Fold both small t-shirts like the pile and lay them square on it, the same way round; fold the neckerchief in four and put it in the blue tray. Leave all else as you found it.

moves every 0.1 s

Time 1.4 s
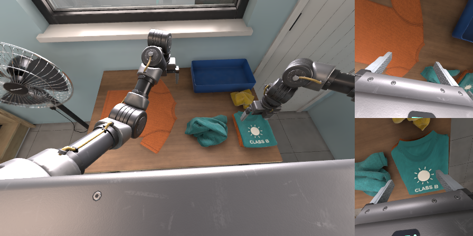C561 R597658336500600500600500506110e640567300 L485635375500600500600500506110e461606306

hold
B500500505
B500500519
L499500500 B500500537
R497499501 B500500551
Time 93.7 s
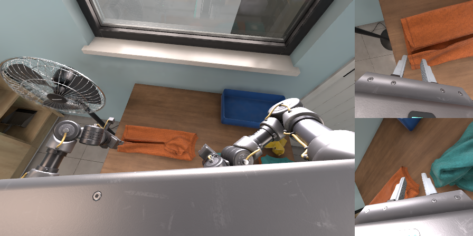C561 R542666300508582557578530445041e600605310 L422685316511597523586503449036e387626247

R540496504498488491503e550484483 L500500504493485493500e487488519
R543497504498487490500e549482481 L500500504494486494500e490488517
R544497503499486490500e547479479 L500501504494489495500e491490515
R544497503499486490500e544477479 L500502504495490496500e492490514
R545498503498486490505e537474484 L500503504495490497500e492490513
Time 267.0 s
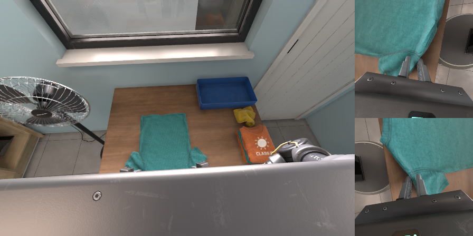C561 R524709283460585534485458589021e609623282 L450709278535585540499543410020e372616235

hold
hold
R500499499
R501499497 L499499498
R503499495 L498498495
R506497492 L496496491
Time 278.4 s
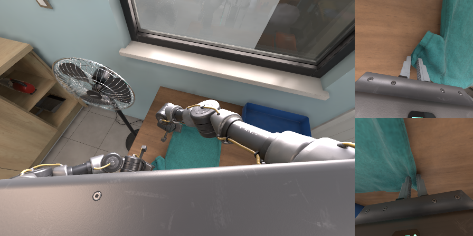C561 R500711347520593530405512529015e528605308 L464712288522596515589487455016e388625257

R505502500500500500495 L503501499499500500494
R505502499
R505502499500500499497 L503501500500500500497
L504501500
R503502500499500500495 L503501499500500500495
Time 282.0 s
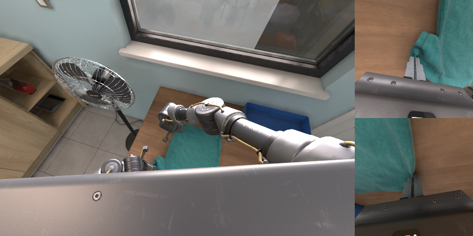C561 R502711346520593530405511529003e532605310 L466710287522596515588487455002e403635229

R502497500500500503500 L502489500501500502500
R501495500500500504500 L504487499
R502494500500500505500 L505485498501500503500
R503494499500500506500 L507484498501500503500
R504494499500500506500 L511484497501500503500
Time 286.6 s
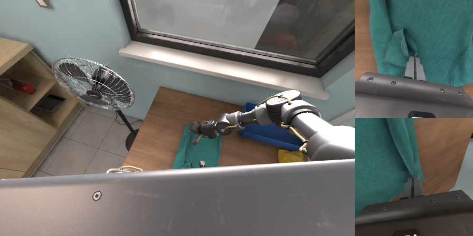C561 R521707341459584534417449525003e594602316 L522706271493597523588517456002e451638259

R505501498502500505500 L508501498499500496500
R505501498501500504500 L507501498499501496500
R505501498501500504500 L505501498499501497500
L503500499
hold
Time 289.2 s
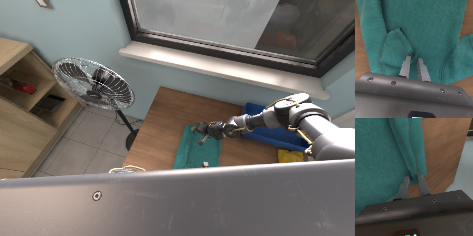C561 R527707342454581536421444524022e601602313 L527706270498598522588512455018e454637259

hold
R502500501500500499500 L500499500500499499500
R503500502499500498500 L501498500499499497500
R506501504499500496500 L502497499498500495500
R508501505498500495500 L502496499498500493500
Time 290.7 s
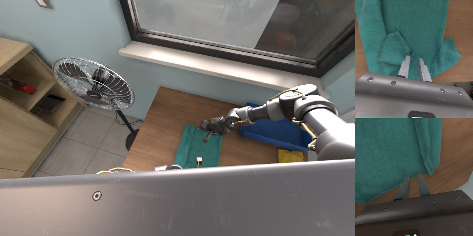C561 R538706343470590531411462527022e602595317 L528697271519597516589490456021e442639257

hold
L500499501
hold
hold
hold
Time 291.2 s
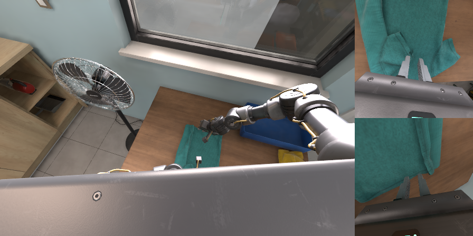C561 R538705343471591531411463527022e602595317 L528696271519597516589490456021e442639256

R501498499 L497498501
R503496498500499500500 L494497502500499500500
R507492497500498499500 L489494504501497501500
R509488496500497499503 L484492506501496501503
R513485493500496498500 L478488511501495501500
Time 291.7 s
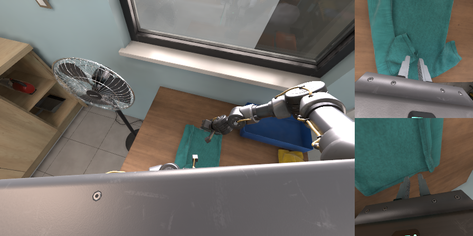C561 R541701342471591530410463524025e605592317 L523693273518597517591491459024e439640254

R514482490500495498504 L473487514501493502504
R515482488500494498500e523488493 L471486517501492502500
R513483488500494498500e524492490 L471487519501492502500
R513486486499493498500e520492491 L472489521501491503500
R512487484500492498500 L472491523501490503500
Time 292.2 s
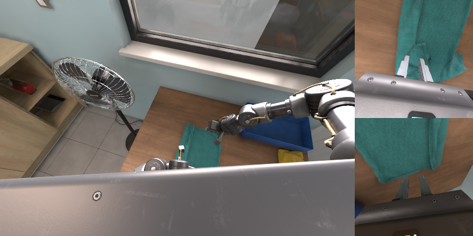C561 R549693336471592526407467514026e616587315 L508687283511597520596495473025e432641245

R510489481500492497500 L473491526502490503500
R509491476500491497503 L473492530502489503503
R506491474500491497500e513497492 L475492533502489503500
R506492472500491497504e515501488 L478493535502489503504
R503494471500491497500e511503489 L482494536502489503500
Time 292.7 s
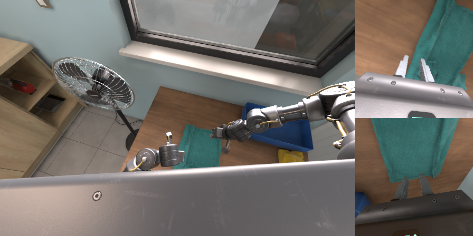C561 R553688323472593523404472499030e623584311 L496683298503597524600500491029e431641244

R500496470499491497500e506503493 L485496536501488503500
R496497472500492497500e500503498 L488498535501489503500
R493499473500491497500e497504501 L491499535502489503500
R491500474500491497500e493507502 L494499536502489503500
R489500474500491497500 L496500536502489503500
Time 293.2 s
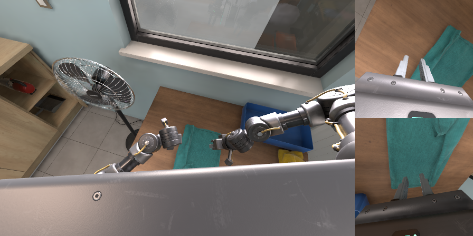C561 R550687309474595518404477484030e623586309 L491682316492596526599505511029e434640255

R487500473500491498500e492514498 L498500537502489503500
R486500472499491498500e490516497 L500500539502489503500
R485500474500492497500e487516500 L502501538501489503500
R483500475500492497500 L504501537501490503500
R484500479500494498500 L505501531501492502500
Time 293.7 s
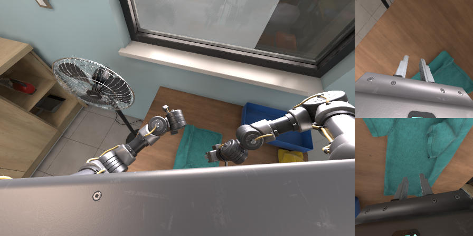C561 R542687295476596515407481470030e617593309 L491683335482595526595510530029e441635272

R486500484500495498500 L505501525501494501500
R490500488500496499500 L503501516501496501500
R494500492 L503500510501497501500
hold
hold
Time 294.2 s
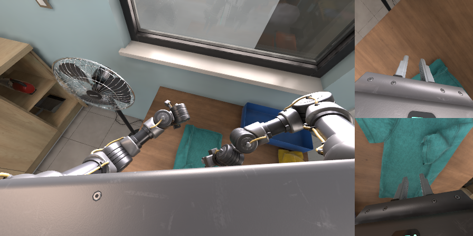C561 R539687291476596514408482466030e611597311 L493683342479594525593511535029e445631279

R500500500
hold
hold
B500500497
L500500500 B500500488
B500500476
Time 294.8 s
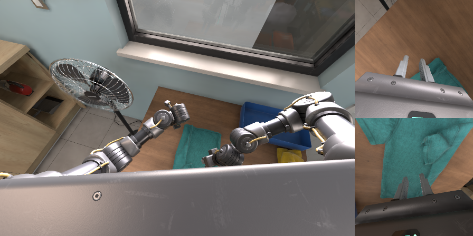C561 R539687291477596514408482466030e611596312 L493684342479594526593511535029e444631278

L501500500 B500500463
B500500452
R502500499 L502500500 B500500442
B500500435
B500500430
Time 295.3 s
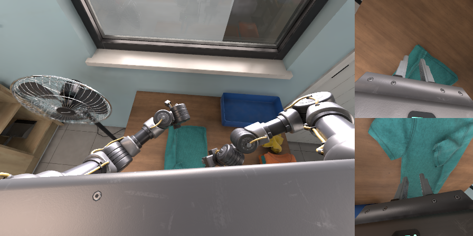C561 R539687291477596514408482466030e609596314 L493684342479594526593511535029e443631278

B500500426
B500500425
B500500428
R500500500500500499500 B501500430
B501500435
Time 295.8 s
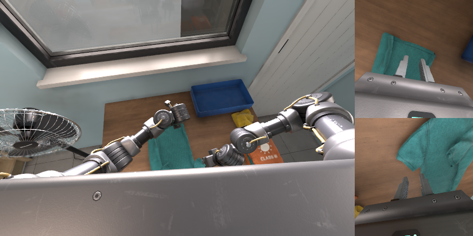C561 R539687291477596514408483466030e609596314 L493684342479594526593511535029e443631278

R499500500 B500500443
B500500453
B500500466
R499499500 B500500477
L498500500 B500500489
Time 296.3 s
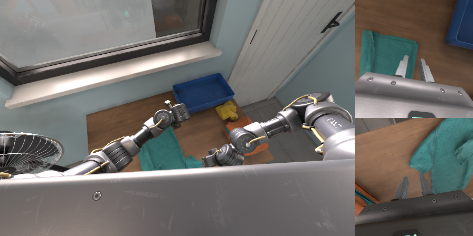C561 R539687291477596514408483466030e610597312 L493684342479594526593511535029e444631279

R498500501
L498500500
hold
hold
hold
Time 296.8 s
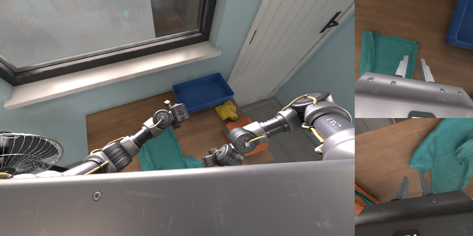C561 R539687291477596514408483466030e611597312 L492684342479594526593511535029e444631279

R500503500 L499504502
R499508500 L498509504499500500500
R498514500 L497517507
R498519500 L497522508498500501500
R498522499 L496525508498500501500
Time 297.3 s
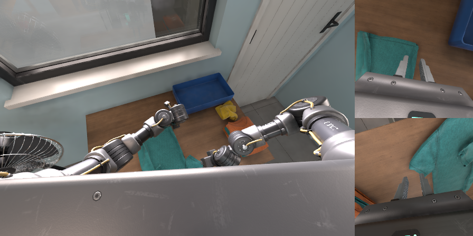C561 R538694291477596514408483466030e610600309 L491691345478595523593513535029e445630281

R498522500 L497525508498500501500
R498522499500499501500 L497525508498500500500
R497522500 L497526507
R497523500 L496527505
R497522501 L496525504500500500500
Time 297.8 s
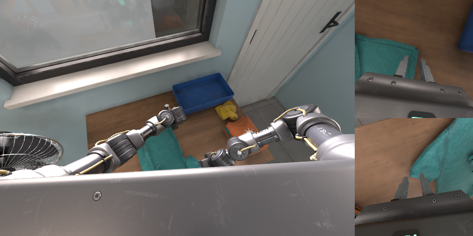C561 R537706291477596513408483465030e608606306 L489705348478595521593514535029e449626286

R498518501 L497520503
R498512501 L498513502
L499506501
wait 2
R500500500
hold
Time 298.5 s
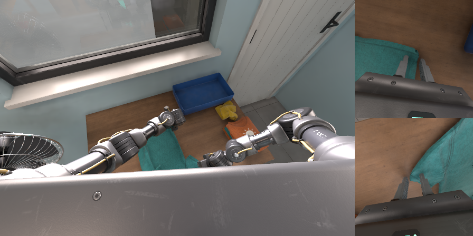C561 R536710291477596513408482465030e606608304 L489709349478595521593514535029e451625287

R500501500 L499502500
R499502500 L499503500
R499502500 L499503501
R499502500 L500502501
R499502500 L499502500
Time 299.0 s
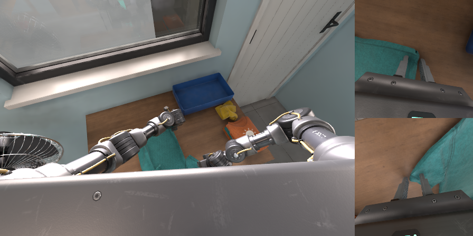C561 R536711291477596513408482465030e606609304 L488711349478595521593514535029e452625288

R498502500500500500493 L498502499500500500494
R497502500 L497502499
R495501499500500500493 L497501499500500500491
R497501499 L497501500
R497501499500500500495 L497502500500500500495
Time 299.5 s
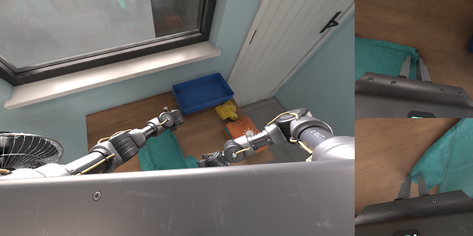C561 R535711291477596514408483465019e604610304 L487711349478595521593514535018e451625287

R497501499 L497503500
R498501499500500501496 L497502500500500500496
R498501500 L496502499
R497501500500500500497 L495502499500500501497
L495503499
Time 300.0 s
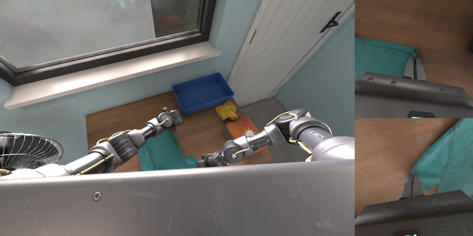C561 R534711291477596514408483465004e604610304 L486711349478595521593514535004e450626287

R498501499500500500495 L496502500500500500495
R498501499 L497502500
R499502500
L499503500
hold
hold
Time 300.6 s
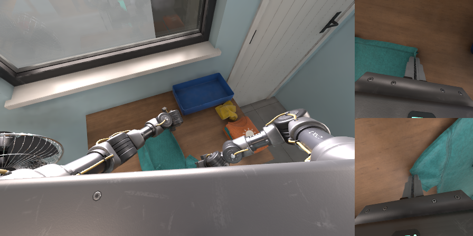C561 R533711291477596514408483465003e603611304 L486711349478595521593514535002e449626287

hold
hold
L499502500
hold
L499503500
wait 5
Re504504493
Re512510481
R499502500e516515471
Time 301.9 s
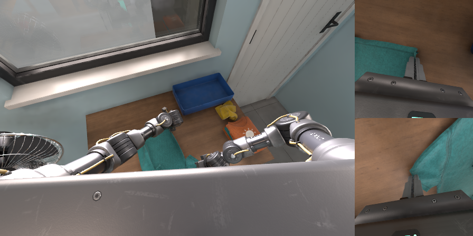C561 R533711291477596514408483465003e605612301 L486711349478595521593514535002e449626287

Re517517466
Re515516465
Re512516464
Re510515464
Re507515464
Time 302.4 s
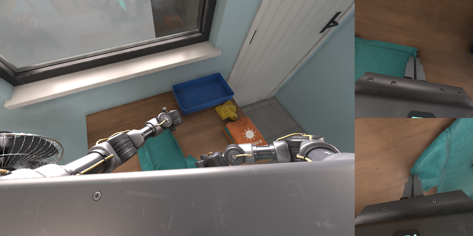C561 R533711291477596514408483465003e612620284 L486711349478595521593514535002e449626287

Re504515463
Re502514463
Re500514463
Re497514463
Re494513463
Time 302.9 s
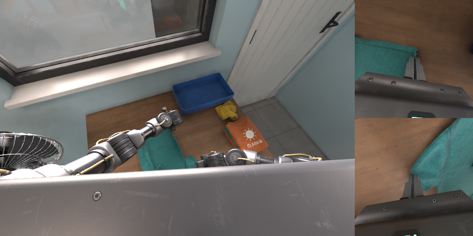C561 R533711291476596514408482465003e613627266 L486711349478595521593514535002e449626287

R501502501e491512463
Re489512463
Re486512463
R501501500e488509471 L499502500
R501500500e493504485
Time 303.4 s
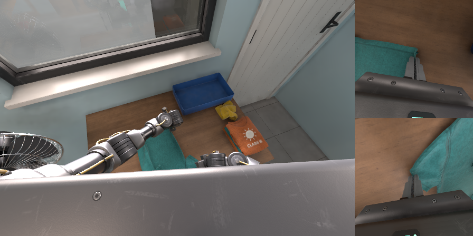C561 R533711291476596514408482465003e608632249 L486711349478595521593513535002e449626287

R500497500 L499501500500500499500
R499494501500500499500 L498499500500500498500
R498491500 L498497499501500497500
R496488499500501499500 L498496499501500496500
R495486498500501498500 L498495499501500496500
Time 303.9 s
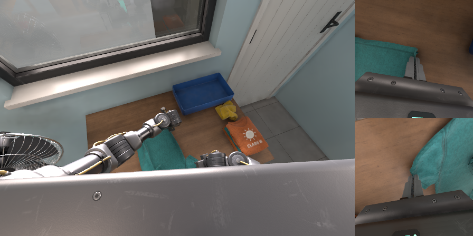C561 R533708290478596514408483465003e607633247 L485710348482596522593510535002e446627285

R493484497 L499494499501500495500
R491484497501500498500 L498493499501500494500
R488484496 L496494499501500494500
R485485494501500498500 L495494499502500494500
R482485493 L494494498502500494500
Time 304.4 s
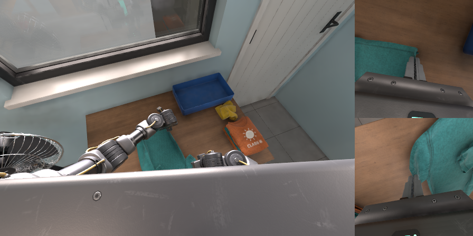C561 R527700288480597515407487466003e603635246 L484707348491597524594500535002e439630280

R481487492500500498500 L494495497501500494500
R480488492500500498500 L494495498501500495500
R480490492 L495496498501500495500
R480490493501500498500 L494496498502500495500
R480491492 L493497497502500495500
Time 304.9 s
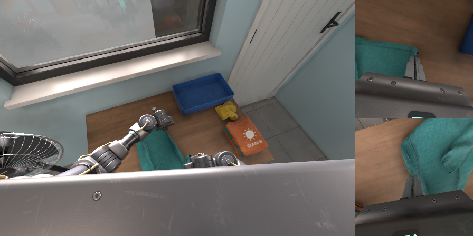C561 R518694284483597516407489465003e591639243 L481705347500596526593491535002e434633275

R480492492 L494496497501500495500
R479493491500500499500 L494497498501500495500
R479493492500500498500 L494497498501500495500
R479495492 L493498497501500496500
R478497492501500498500 L493498497501500496500
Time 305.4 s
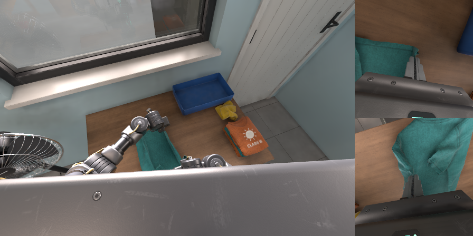C561 R507690280485598516407492465003e582641243 L478703345508596528592482535002e430635269

R478499492 L493499498502500495500
R478500492 L493500498502500495500
R479501491500500499500 L493501497501500495500
R478500490 L494500497501500495500
R478501490500500498500 L493500497501500495500
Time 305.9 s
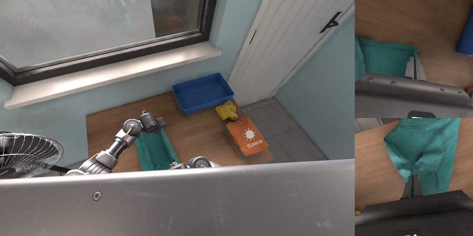C561 R496690276488598518406494465003e574641251 L474703344516594531590474534002e426637264

R478501491 L493500497501500495500
R478502492501500498500 L493500498502500495500
R479502492 L493500497502500495500
R479504492 L494500498502500495500
R479506491500500499500 L494502498501500494500
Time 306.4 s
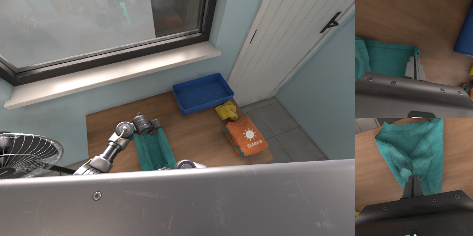C561 R485691271490598519406497465003e564641256 L471703343524591533588465533002e423638259

R479509492500500498500 L494503497501500494500
R481511492500500498500 L493504497502500493500
R484513494501500498500 L494505498502501493500
R487513495 L496505498502501494500
R491513496500499499500 L498505499501500494500
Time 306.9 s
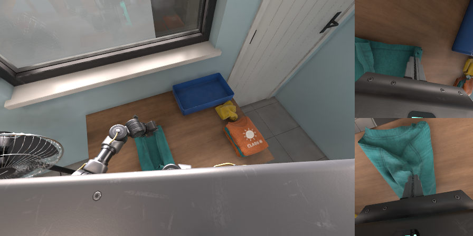C561 R476697268494598520406501466003e554639263 L468705341534587536583455531002e420638256

R494513497500499499500 L498505500501500494500
R496512498500500498500 L499504500501500495500
R497510499 L499503499502500497500
R498508499 L499503499501500498500
R499505499
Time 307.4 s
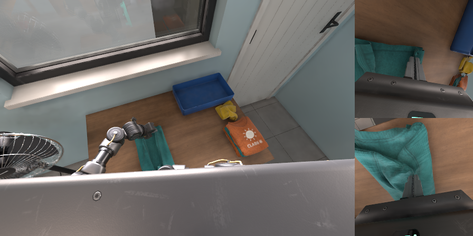C561 R474703267496598520406503465003e550637266 L467707341540584537580448530002e419638255

R500502499 L501501500500500499500
R500501500 L501500500
hold
hold
hold
hold
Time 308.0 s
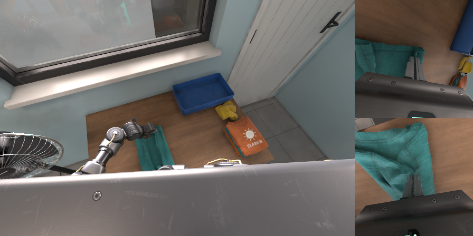C561 R474704267496598520406503465003e549637267 L467707341541583537580448531002e419638255

R499501499 L499500500
R498502499501500500516 L499500500500500500516
L498500499
R499502500 L498500499e495499501
hold
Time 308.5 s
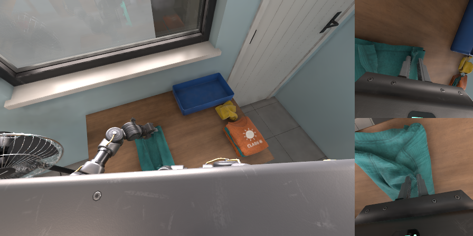C561 R473705267496598521406503465019e548637267 L467707341541583537580448531018e418638255

hold
R499500500499500501500 L499500500
R498500499499500502500 L498500499
R497499499498500505500 L495499498
R496499498498500507500 L493499498501501499500
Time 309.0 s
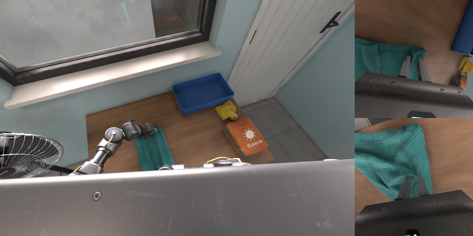C561 R472704266491598519406498465019e549637268 L465707340541583537580447530018e416638255

R495499498498500508500 L492499497
R494498497497499509500 L492498497500500501500
R494495498497499509500 L491496496499500503500
R494493497497500509500 L490494496498500505500
R496491499497500507500 L491493496497500506500
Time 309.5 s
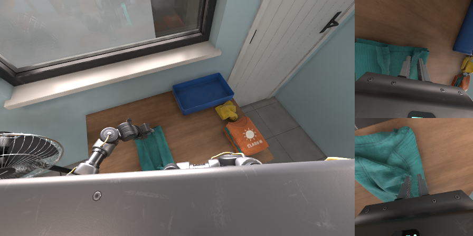C561 R469702265477596514408483465019e554636273 L461705338537585536582451530018e413637253

R498489500498500505503 L493491497498500506503
R501487500 L495489498498500506500
R503486500 L496487498497500507500
R504484501 L497485499497500507500
R504484502 L498485500498500506500
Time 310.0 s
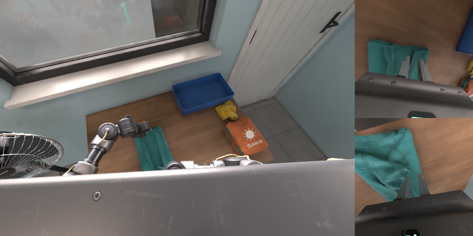C561 R470695265474596513408479465022e558637271 L458699337527591532587462532021e413637254

R504488502 L499488500499500504500
R504492501 L500492501499500502500
L500496500499500501500
hold
hold
L500500500
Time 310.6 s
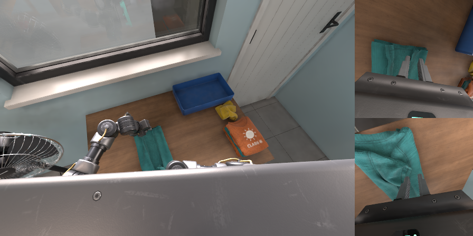C561 R471692266474596513408480465022e559639267 L458696337525592531588465533021e414637256

hold
R502500501
R505500503499500499500
R511500505499500497500
R516500508499500496500
R520502510499499495503
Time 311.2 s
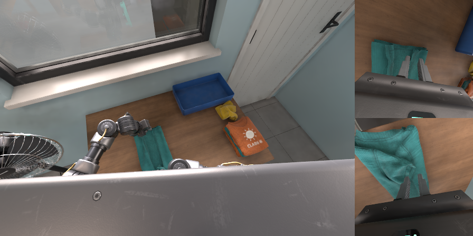C561 R475692268477597512408482466022e561640262 L458696338525592531588465533021e414637256

R521503511498499495500
R521505511498500494500
R520508510498500494500
R517512508498499494500
R514517507499499494500
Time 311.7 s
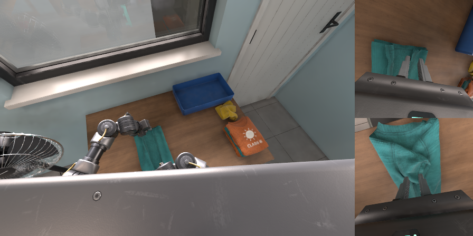C561 R485696273486599508407490465025e562641253 L458696338525592531588465533021e414637256

R509520505499500496500
R505523503
R502520501500500499500
R502515500
R500509499
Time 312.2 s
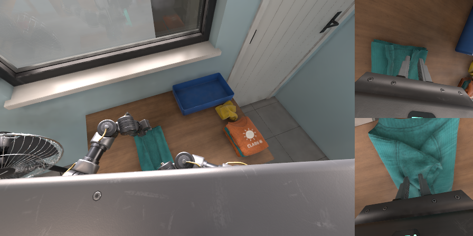C561 R488705274490599507407494465025e564640263 L458696337525592531588465533021e414637256

R500504500
R500501500500500501497
hold
R500500500500500500500
hold
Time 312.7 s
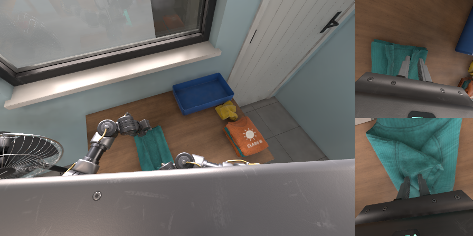C561 R488707274490599508407493465022e565639265 L458696338525592531588465533021e414637256

hold
hold
R500501500
R500503500500500500503
R500505500
